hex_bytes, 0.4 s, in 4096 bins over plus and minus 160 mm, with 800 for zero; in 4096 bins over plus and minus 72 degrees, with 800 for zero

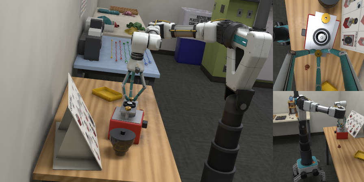R 59 600 1584, 0 100 0, -91 0 41, 21, tips 0 -17 199, 14 8 199, -15 9 199. Base. Camera 772, 5 33 94, 99 -14 0

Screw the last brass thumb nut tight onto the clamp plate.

80580A8048067FCB9DF6E8008008008008008007EF7F17F9800800800
